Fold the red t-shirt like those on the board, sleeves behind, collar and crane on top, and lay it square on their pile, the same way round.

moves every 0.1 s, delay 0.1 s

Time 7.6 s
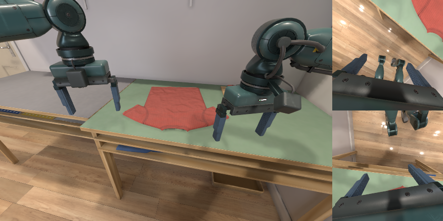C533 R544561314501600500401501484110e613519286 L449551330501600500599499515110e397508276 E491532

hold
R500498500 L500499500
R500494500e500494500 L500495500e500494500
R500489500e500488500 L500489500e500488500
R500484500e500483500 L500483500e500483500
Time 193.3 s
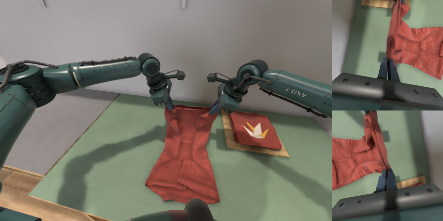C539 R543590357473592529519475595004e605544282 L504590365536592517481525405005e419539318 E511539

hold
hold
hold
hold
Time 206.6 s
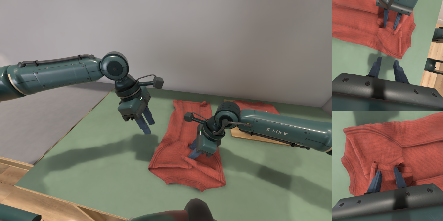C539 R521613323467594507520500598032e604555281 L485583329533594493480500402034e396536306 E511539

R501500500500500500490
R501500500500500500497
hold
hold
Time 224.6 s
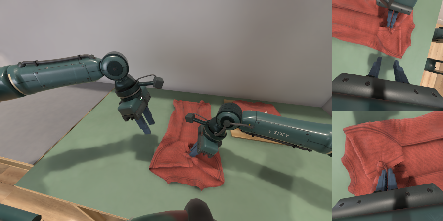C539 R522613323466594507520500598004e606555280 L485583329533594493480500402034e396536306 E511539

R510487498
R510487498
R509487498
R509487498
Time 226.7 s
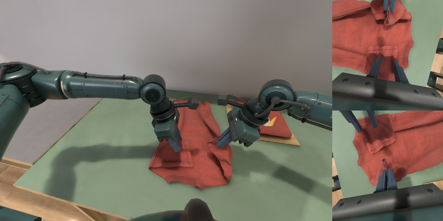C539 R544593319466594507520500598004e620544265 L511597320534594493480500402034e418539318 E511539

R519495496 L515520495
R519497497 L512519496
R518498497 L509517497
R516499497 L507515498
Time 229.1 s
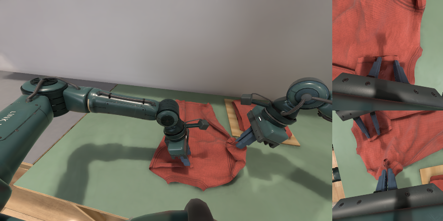C539 R556591316467594506519500598004e625544257 L519612318534594494480500402034e425547320 E511539

hold
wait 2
L500501500
hold
hold
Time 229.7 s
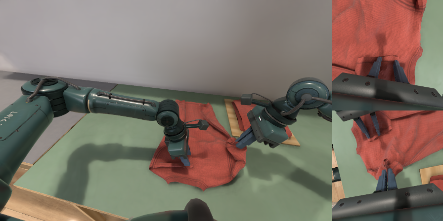C539 R556591316467594506519500598004e625544257 L519613318534594494480500402034e426547320 E511539

hold
L500501500
hold
L500501500
L500501500
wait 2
L500501500
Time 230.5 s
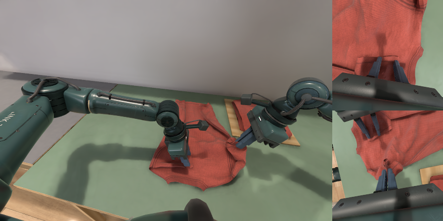C539 R556591316467594506519500598004e625544257 L519613318534594494480500402034e426548320 E511539

hold
hold
L500501500500500500490
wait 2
L500501500500500500497
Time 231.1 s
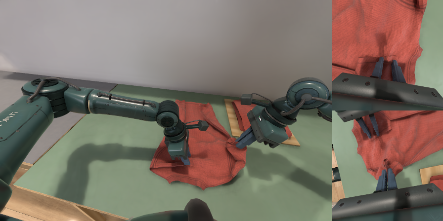C539 R556591317467594506519500598004e625544257 L519613318534594494480500402024e426548320 E511539

hold
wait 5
L500501500500500500490
hold
hold
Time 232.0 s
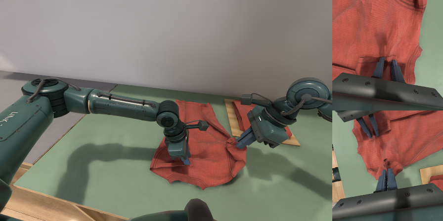C539 R556591317467594506519500598004e625544257 L519613318534594494480500402013e426548320 E511539

hold
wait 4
L500501500500500500494
L500501500500500500494
hold
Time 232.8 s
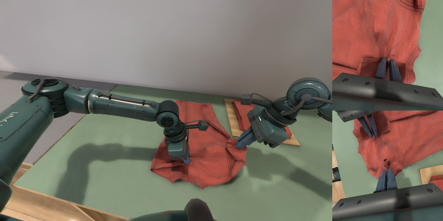C539 R556591317467594506519500598004e625544257 L519613318534594494480500402006e425548320 E511539

hold
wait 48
L501497501
L503493501
L504490502
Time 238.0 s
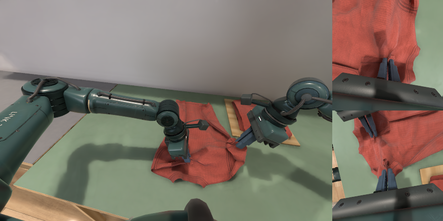C539 R556591316467594506519500598004e625544257 L519612318534594493480500402006e426547320 E511539

L504490502500500500490
L503494501
L501498500
hold
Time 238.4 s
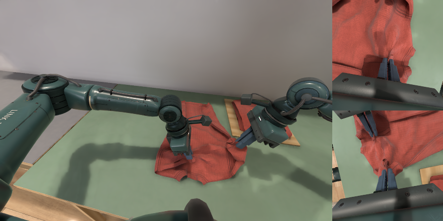C539 R556591316467594506519500598004e625544257 L520609319534594493480500402005e427546320 E511539

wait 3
L498502499
L497504498
L496506497
L496506498
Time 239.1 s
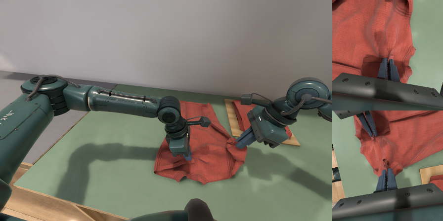C539 R556591316467594506519500598004e625544257 L519610318534594493480500402005e426547320 E511539

L497507499
L498506499
L499504499
hold
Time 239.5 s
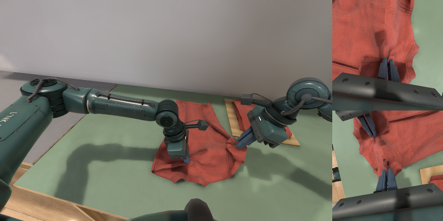C539 R556591316467594506519500598004e625544257 L518613317534594493480500402005e425548320 E511539

hold
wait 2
L500500500500500500517
hold
hold
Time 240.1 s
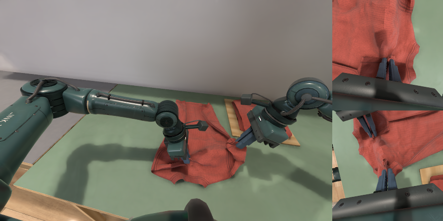C539 R556591316467594506519500598004e625544257 L518613317534594493480500402017e425548320 E511539

hold
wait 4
L500500500500500500520
hold
hold
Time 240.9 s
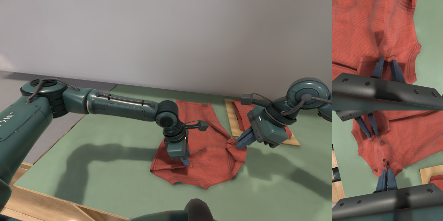C539 R556591316467594506519500598004e625544257 L518613317534594493480500402032e425548320 E511539

hold
hold
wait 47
R499500502501500501500 L500498500
R498501505 L500496500
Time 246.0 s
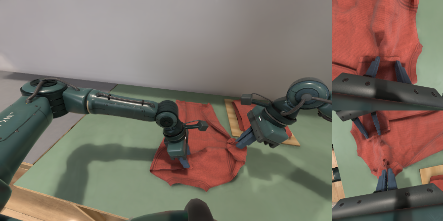C539 R555591317466594507519500598004e625544257 L518612317534594493480500402042e425548320 E511539

R497502506500500502500 L499494501500503500500
R496503507500500503500 L499494501500508500500
R496504508501501503500 L499494500500512500500
R495505508501501502500 L499494500500515500500
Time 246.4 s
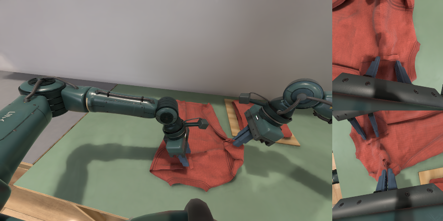C539 R554592320463593508520500598004e624545259 L518610317533594490470500405042e425547320 E511539

R494506509501500503500 L498494501500517500500
R494508509501500503500 L498496500500518500500e503497501
R494509510501500503500 L497497500500518500500e504498501
R493510510501500503500 L497498501500517500500
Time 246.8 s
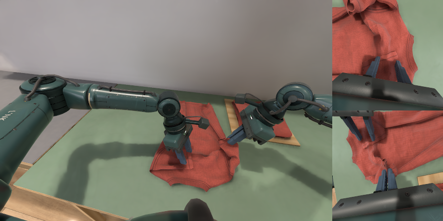C539 R551596324459591509520500598004e622548261 L517608317529594481446500416042e426546320 E511539

R493511509501500503500 L497499501500517500500
R494511509501500503500 L497500500500518500500
R495512508501500503500 L497501500500518501500
R495512507500500503500 L498503501500518501500
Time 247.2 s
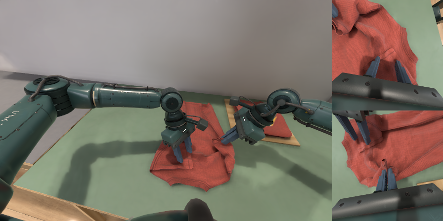C539 R548601328455589510520499598004e621551263 L515608318523594474425500433042e428547321 E511539

R496512506500500503500 L498503500500518500500
R497512504501500503500 L498504500500518500500e507501501
R498512503501500503500 L499504500500516500500e508500501
R499511502 L500504501500515500500e508501501
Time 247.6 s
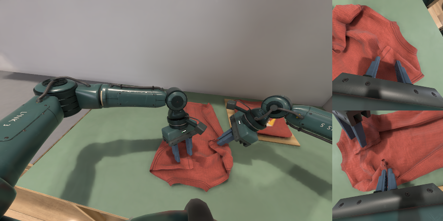C539 R547606330451586510520500598004e620554264 L515610318515594469411500455042e432549321 E511539

R499510501501500502500 L499505500500512500500e508502501
R499508501 L499504500500509500500
R500504501 L500502500500505500500
hold
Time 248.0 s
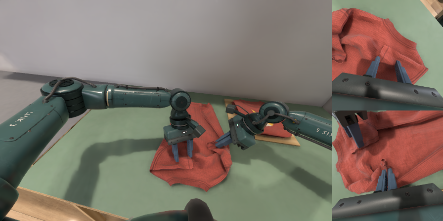C539 R546609330449585511520500598004e619556264 L514611318511594467405500468042e435549321 E511539

hold
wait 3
R500501500 L500501500501500500491
R500503500 L499502500
R500504500 L499503500500500500500
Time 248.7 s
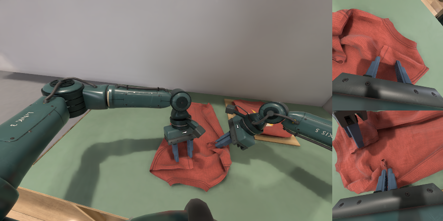C539 R546609330449585511520499598004e619556264 L515611318511594468405500468034e435549321 E511539

R500503500 L499503500
R500503499 L499503500
R500503499 L499503499
R500503500
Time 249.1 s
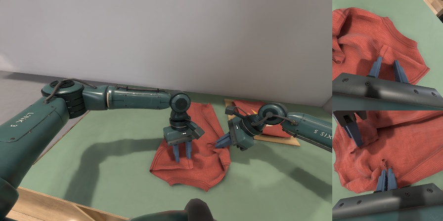C539 R546611330449585511520499598004e619557264 L514612318511594467405500468033e434550321 E511539

hold
R500500500
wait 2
R500501500 L500501501
R500502500
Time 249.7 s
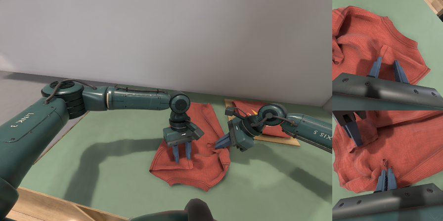C539 R546611330449585511520500598004e619557264 L514613317511594468405500468033e434550321 E511539

L500501500
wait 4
R500501500 L500501500
R500502500 L500502500
hold
hold
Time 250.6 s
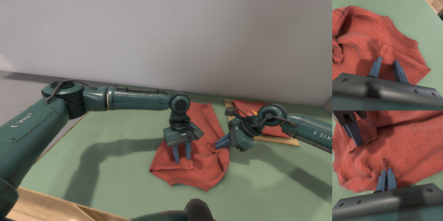C539 R546612330449585511520499598004e619557264 L514613318511594468405500468033e435550321 E511539

R503502501 L498501499500500500490
R505502502 L496501498
R504502502 L496502499
L498502500500500500497
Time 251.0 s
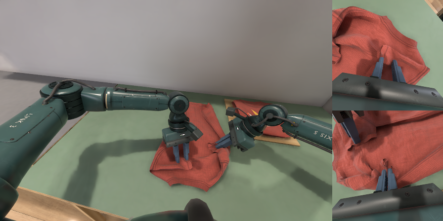C539 R548612331449585511520500598004e620557263 L513613317511594468405500468023e433550321 E511539

hold
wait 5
L497501499500500501490
L495501498
L495501498
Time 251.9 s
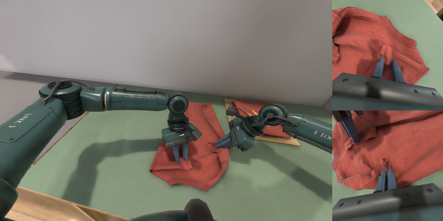C539 R547612331449585511520500598004e620557263 L512613317511594468405500468014e432550321 E511539

hold
L499502500499500500500
hold
hold
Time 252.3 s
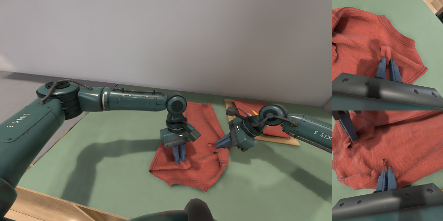C539 R547612331449585511520500598004e620557263 L511613317511594468405500468011e432550321 E511539

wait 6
L498501499500500500494
L496501499500500500494
L497502499500500501495
hold
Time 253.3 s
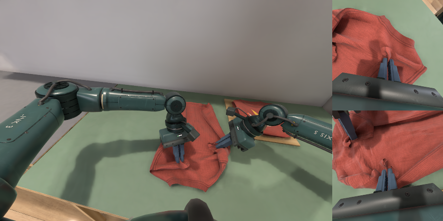C539 R547612331449585511520500598004e620557263 L511613317511594468405501468005e431550321 E511539

hold
hold
L499502499500500500490
hold
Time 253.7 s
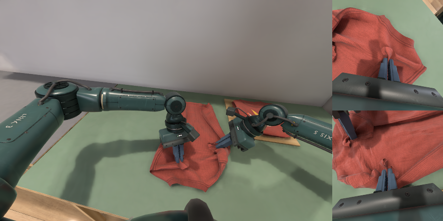C539 R547612331449585511520500598004e620557263 L511613316511594468405500468004e431550321 E511539

hold
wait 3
L501498500
L503495500
L504493501
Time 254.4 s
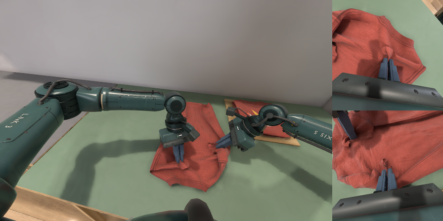C539 R547612331449585511520500598004e620557263 L511612316511594468405500468004e431550321 E511539

L504493501
L503495501
hold
hold
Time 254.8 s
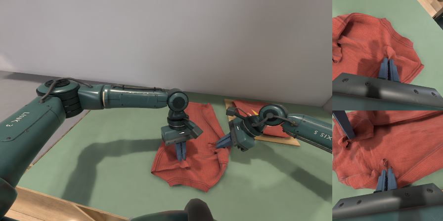C539 R548612331449585511520500598004e620557263 L512610317511594468405500468004e433549321 E511539

hold
hold
hold
L500501500
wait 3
R502497500 L502499501
R503493499 L504498501
R503489498 L505498502
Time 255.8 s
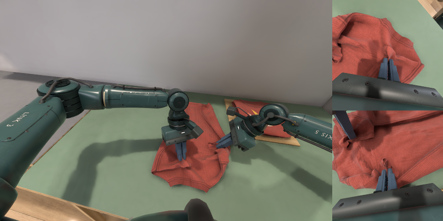C539 R548610330449585511520500598004e620556263 L513610317511594468405500468004e433549321 E511539

R503486497 L506498502
R504484495 L506498501
R506484494 L507498501
R508484493 L507498502
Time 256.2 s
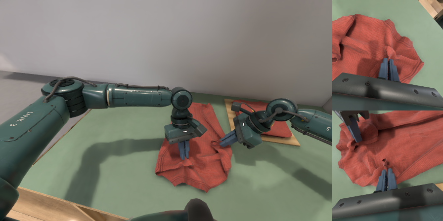C539 R550604328449585511520499598004e622554261 L516609318511594468405500468004e436549322 E511539

R509484491 L507498503
R510485489 L507499502
R512486489 L508500502
R513488489499500501500 L508500502
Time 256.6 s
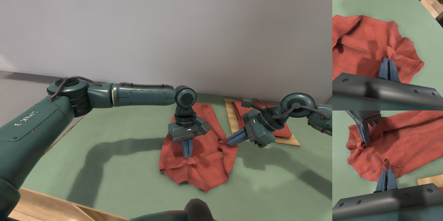C539 R555597324449585511520499598004e625551255 L519608319511594468405500468004e439549322 E511539

R512489488 L508500502e510496501
R512491489 L507500502
R510493491 L507501503
R506496495 L507501503
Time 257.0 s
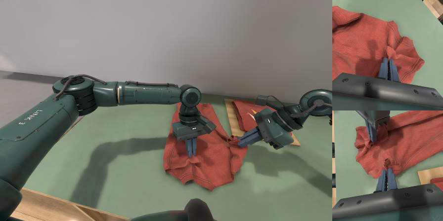C539 R560593319448585510520500598004e628549249 L522608320511594468405500468004e443548322 E511539

L507501502
L506501502
L506502501
L505502502
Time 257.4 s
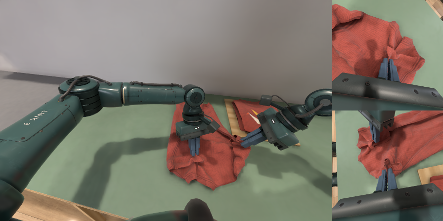C539 R560593319448585510520500598004e628549249 L525609320511594468405500468004e446548322 E511539

L504502501
hold
L501500500
hold
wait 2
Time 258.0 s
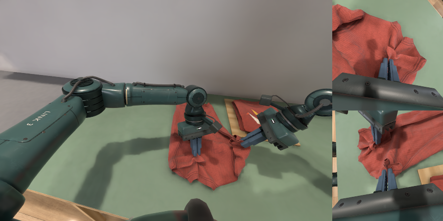C539 R560593319448585510520500598004e628549249 L526609321511594468405500468004e447549322 E511539

R498501502 L498500500
R495501503 L496500499
R493502505e497497508 L494500499
R493504506 L493500498
R492505507 L492501498
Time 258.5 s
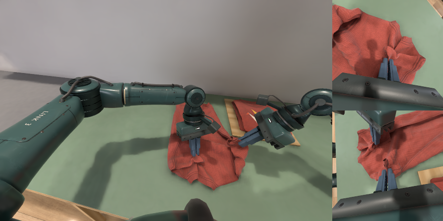C539 R558594321448585510520500598004e627549252 L524609320511594468405500468004e444549322 E511539

R492507507500500499500 L492501498
R492509507 L492500497
R492511507 L491500497
R493512507 L491500497
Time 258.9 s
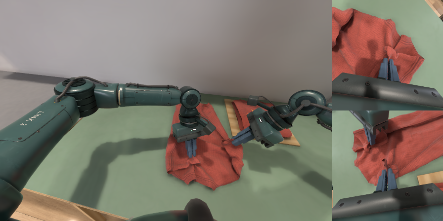C539 R554597324449585510520500598004e625550256 L521610319511594468405500468004e440549322 E511539

R494512506 L491500498
R494514505 L491500498
R495515504 L492500497
R497514503 L493500498
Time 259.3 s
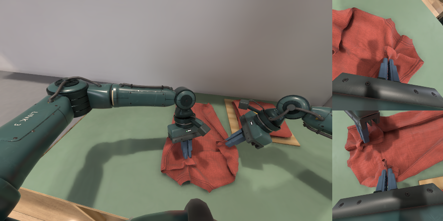C539 R552603326449585510520500598004e623553259 L517610318511594468405500468004e437549322 E511539

R498513502 L493500498
R499513502 L494500498
R500511501 L495500499
R500506500
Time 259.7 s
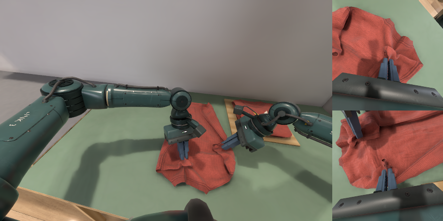C539 R551609327449585510520500598004e622555259 L514610317511594468405500468004e434549321 E511539

hold
hold
hold
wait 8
R500502500
